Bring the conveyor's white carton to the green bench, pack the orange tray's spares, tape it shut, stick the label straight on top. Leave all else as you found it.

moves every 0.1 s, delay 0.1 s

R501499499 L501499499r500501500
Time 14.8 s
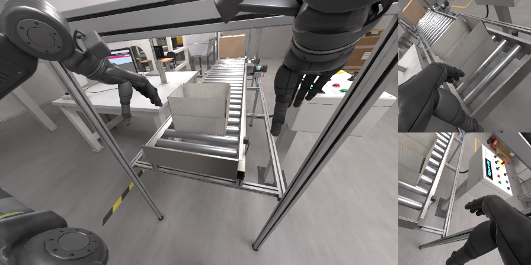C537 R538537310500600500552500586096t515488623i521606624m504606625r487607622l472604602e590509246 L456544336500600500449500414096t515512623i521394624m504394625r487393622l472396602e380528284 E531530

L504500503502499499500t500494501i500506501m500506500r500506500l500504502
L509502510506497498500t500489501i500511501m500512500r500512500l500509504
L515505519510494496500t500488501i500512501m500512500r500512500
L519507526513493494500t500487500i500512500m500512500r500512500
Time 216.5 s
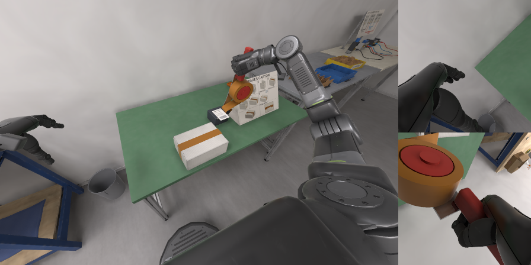C547 R542561414471520594420548465000t536558592i519532578m507531576r492529572l479528568e601574317 L391578313492595529523530408096t515513623i521398625m504394625r487393622l472396602e365554206 E476547

hold
R499498498
hold
hold
R500498497
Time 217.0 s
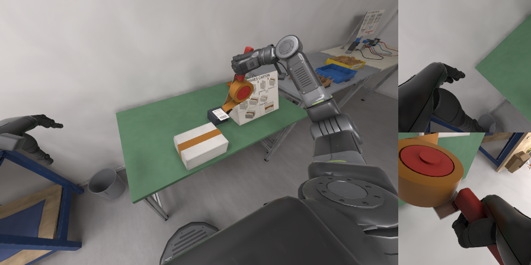C547 R542561414472520594420548465000t536558592i519532578m507531576r492529572l479528568e601574317 L391578313492595529523530408096t515513623i521398625m504394625r487393622l472396602e365554206 E476547

hold
hold
hold
hold
B500497503
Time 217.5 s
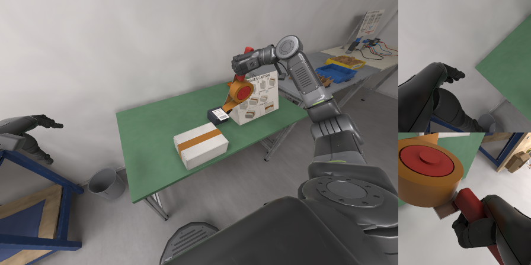C547 R542561414472520594420548465000t535558592i519532578m507531576r492529572l479528568e601574317 L391578313492595529523530408096t515513623i521398625m504394625r487393622l472396602e365554206 E476547

B501491510
B501484518
B502477525
B502471532
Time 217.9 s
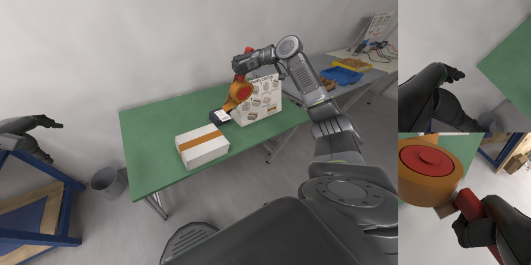C547 R543560414472520594420549466000t536558592i519532578m507531576r492529572l479528568e602574316 L391578313492595529523530408096t515513623i521398625m504394625r487393622l472396602e365554207 E476547

B503465539
B504459546
B505453552
B506449556
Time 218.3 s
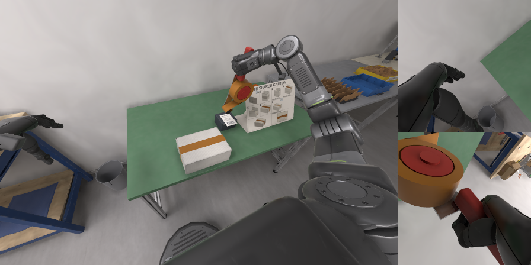C547 R543560414472520594420549466000t536558592i519532578m507531576r492529572l479528568e601574315 L391578313492595530523531408096t515513623i521398625m504394625r487393622l472396602e363554208 E476547

B506445561
B507442565
B507439569
B508436572
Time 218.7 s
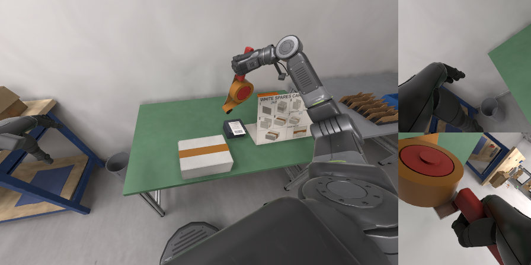C547 R542560414472520594420549466000t536558592i519532578m507531576r492529572l479528568e601574314 L391578313492595530523531408096t515513623i521398625m504394625r487393622l472396602e362554208 E476547

B508434573
B509434573
B509434574
B509434575
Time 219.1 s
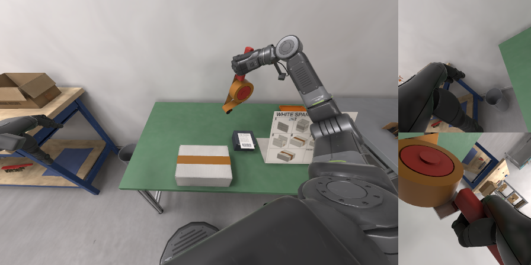C547 R542560414472520594420549466000t536558592i519532578m507531576r492529572l479528568e600574313 L391578313492595530523531408096t515513623i521398625m504394625r487393622l472396602e361554209 E476547

B508436572
B508437571
R499498499499500500500 B507441566
R498498499 B506444563
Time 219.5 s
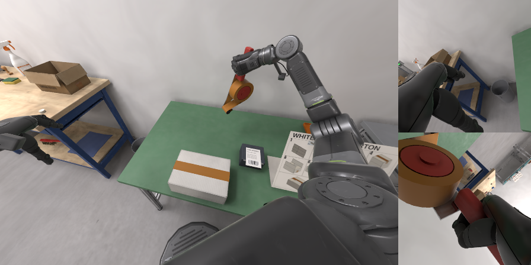C547 R542561414472520594420548465000t535558592i519532578m507531576r492529572l479528568e601574317 L391577313492595529523531408096t515513623i521398625m504394625r487393622l472396602e365554206 E476547

B506447559
B505451555
B504456549
L499500499 B504462543
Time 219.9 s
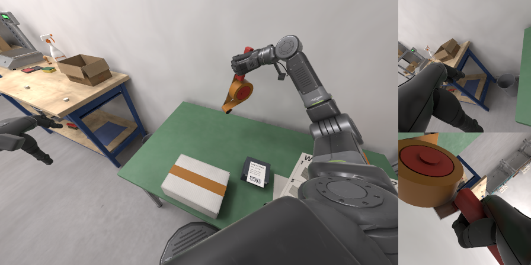C547 R542561414471520594419548465000t535558592i519532578m507531576r492529572l479528568e600574314 L391578312492595529523530408096t515513623i521398625m504394625r487393622l472396602e362554207 E476547

R499497497 B503467536
B502474529
B502480522
B501487515
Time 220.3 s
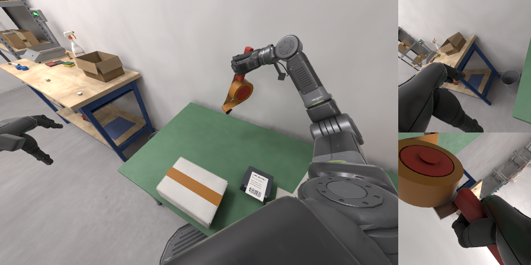C547 R542561413471520594419548465000t536558592i519532578m507531576r492529572l479528568e600574317 L391578312492595529523530408096t515513623i521398625m504394625r487393622l472396602e364554205 E476547

B500493507
hold
hold
hold
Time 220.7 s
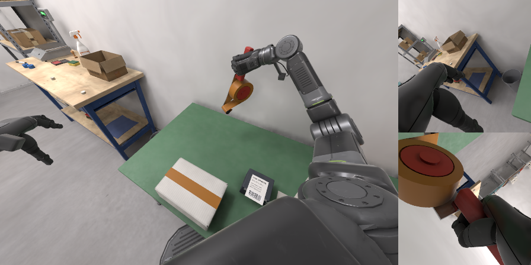C547 R542561413472520594420548465000t536558592i519532578m507531576r492529572l479528568e601574317 L391578312492595529523530408096t515513623i521398625m504394625r487393622l472396602e365554205 E476547

hold
hold
L500499499 E496500
E477501
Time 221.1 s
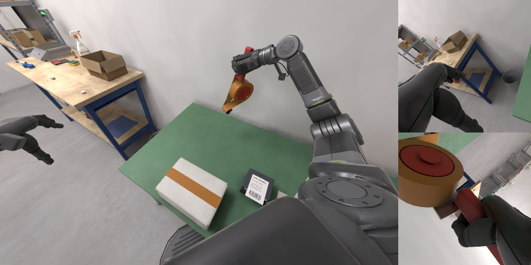C547 R542561414472520594419548465000t536558592i519532578m507531576r492529572l479528568e601574317 L391578313492595529523530408096t515513623i521398625m504394625r487393622l472396602e365554206 E476547

E446502
E414504
E394504
E396504
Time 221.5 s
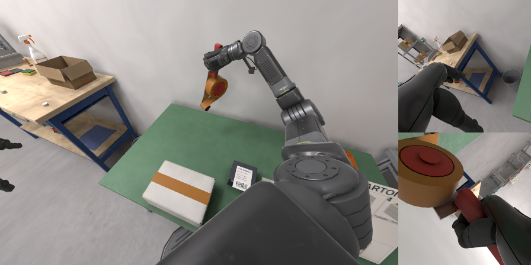C548 R499561419451520585430548448000t535558592i519532578m507531576r492529572l479528568e579573338 L375578286486595527544530415096t515513623i521398625m504394625r487393622l472396602e375554176 E463548

E418503
hold
hold
hold
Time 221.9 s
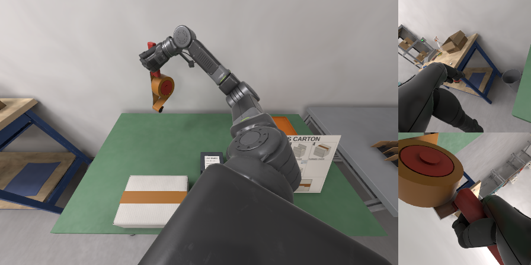C548 R437560408425520564451548427000t535558592i519532578m507531576r492529572l479528568e539573358 L364577241477595520570530435096t515513623i521398625m504394625r487393622l472396602e400554137 E443549

hold
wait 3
R503506494498497496500
R506516489496494493500
R509528484493491490500
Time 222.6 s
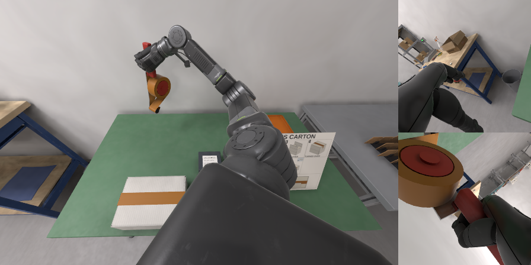C548 R436561407424521562453548426000t536558592i519532578m507531576r492529572l479528568e538573359 L364577240477595520570530435096t515513623i521398625m504394625r487393622l472396602e401554136 E443549

R511534482491490488500
R512537481491489486500
R512536481491488485500
R515535482490489485500
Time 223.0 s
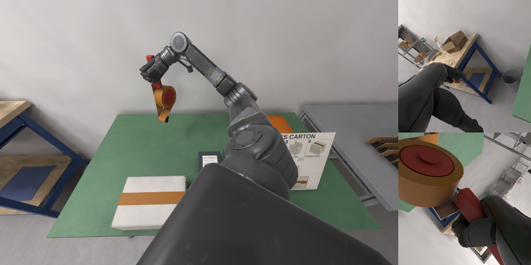C548 R440577399421540547473545415000t536558592i519532578m507531576r492529572l479528568e539575358 L364577240477595520570530435096t515513623i521398625m504394625r487393622l472396602e401554136 E443549

R518533485489491485500
R522532488488493484500
R525530490488495483500
R526531492489495483500
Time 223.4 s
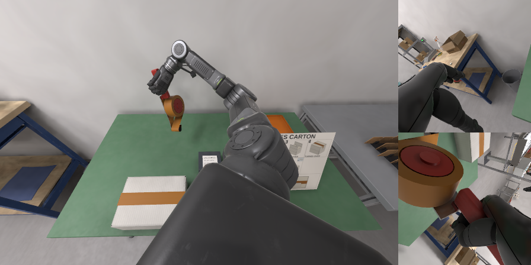C548 R447591394426560530491536407000t536558592i519532578m507531576r492529572l479528568e539576358 L364577240477595520570530435096t515513623i521398625m504394625r487393622l472396602e401554137 E443549

R527534494491495483500
R526539496493493482500
R525544497495492481500
R524546497497491481500
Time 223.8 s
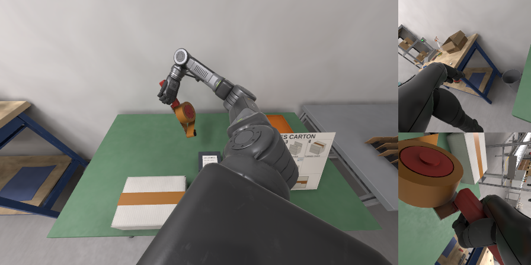C548 R457604392438576519503526404000t536558592i519532578m507531576r492529572l479528567e538576358 L364577240477595520570530435096t515513623i521398625m504394625r487393622l472396602e401554137 E443549

R524546497498491482500
R523546496499490481500
R522544495500490481500
R522545494500490481500e486507498
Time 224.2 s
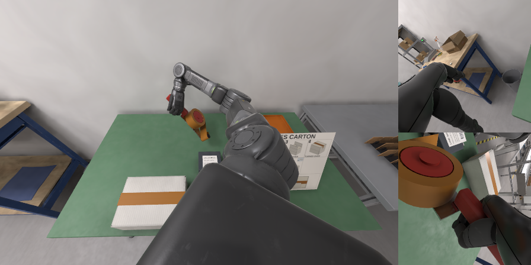C548 R467626391457590509523520405000t536558592i519532578m507531576r492529572l479528567e533581357 L364577240477595520570530435096t515513623i521398625m504394625r487393622l472396602e401554136 E443549

R523544493501490481500e488507498
R522540491501490481500
R521536489502490481500
R520534488503490481500
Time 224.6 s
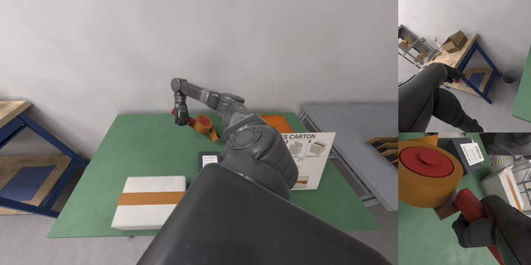C548 R476642388475597505538515408000t536558592i519532578m507531576r492529572l479528567e530583356 L364577240477595520570530435096t515513623i521398625m504394625r487393622l472396602e401554136 E443549

R520534488503489482500
R516533489503490484500
R513532491502491487500
R509532493502491490500
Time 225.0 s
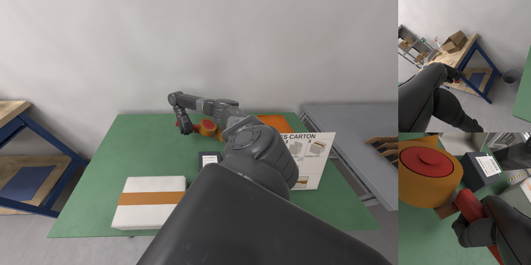C548 R484656385496600506552508415000t536558592i519532578m507531576r492529572l479528567e526588354 L364577240477595520570530435096t515513623i521398625m504394625r487393622l472396602e401554137 E443549

R507530495502492493500
R504526496502494495500
R503521497501496497500
R502514499
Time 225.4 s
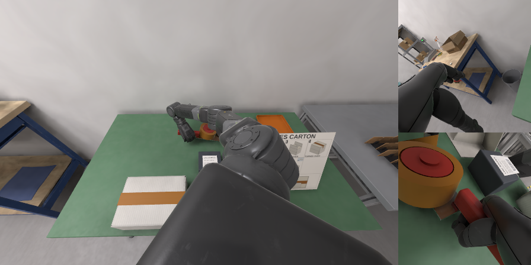C548 R487669383504600508562504421000t536558592i519532578m507531576r492529572l479528567e521593352 L364577240477595520570530435096t515513623i521398625m504394625r487393622l472396602e401554137 E443549

R501508500501499499500
R499504499
hold
hold
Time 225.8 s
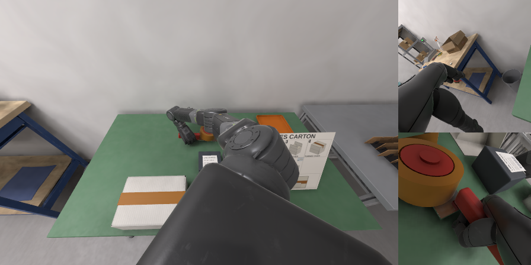C548 R488674383507599508563502422000t536558592i519532578m507531576r492530572l479528568e517595350 L364577240477595520570530435096t515513623i521398625m504394625r487393622l472396602e401554137 E443549

hold
R500497500t500501499i500500498m500500498r500500498l500500497
R500493500t500500501i500499500m500499500r500499500l500499500
R500490501t500499500i500501500m500501500r500501500l500500501
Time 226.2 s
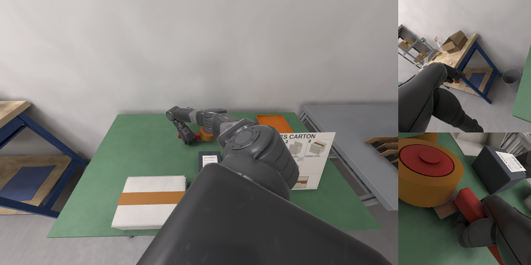C548 R487673382507599508563502423000t536558592i519532579m507532576r492530572l478528568e517595350 L364577240477595520570530435096t515513623i521398625m504394625r487393622l472396602e401554137 E443549

R501489501501500502500t500499501i500501500m500501500r500501500l500501500
R501490500t500499501i500502500m500502500r500502500l499502500
R501490499t499497504i501502504m500503504r499502504l499502504
R500491499t495478521i503518531m498519529r497520532l499523531
